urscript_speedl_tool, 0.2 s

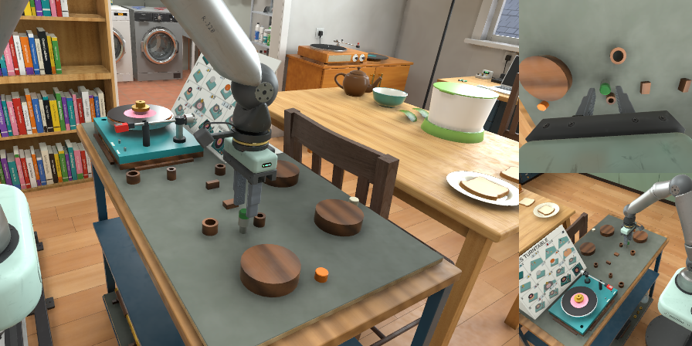R 5 374 619, 0 100 0, -53 0 85, 37. Base. Camera 1249, 4 44 90, 100 -8 0

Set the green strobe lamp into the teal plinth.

speedl(in_tool([0.000, 0.000, 0.087, 0.00, 0.00, 0.00]), a=5)
rq_move(169)
set_base([0.000, 0.000, 0.00])
